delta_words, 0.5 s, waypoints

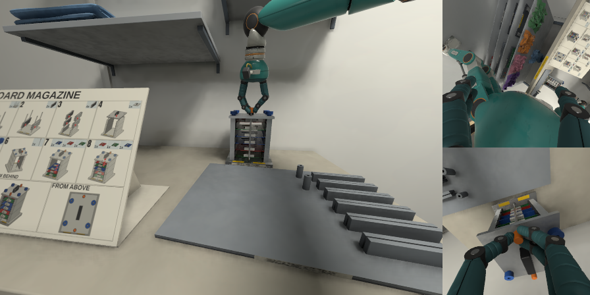R 110 12 540, 5 97 22, -90 -4 43, 3, tips 0 -11 145, 12 9 147, -12 10 146. L -242 145 -363, 21 58 79, -25 -75 62, 126, tips 0 75 145, 12 -74 147, -12 -74 147. Base. Head -46 16. Camera 230, 0 28 96, 100 0 0

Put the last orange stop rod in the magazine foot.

R down 6 near 1 tipaway 0 close 3t500519490i500486493m500484493 L right 0 B500500500
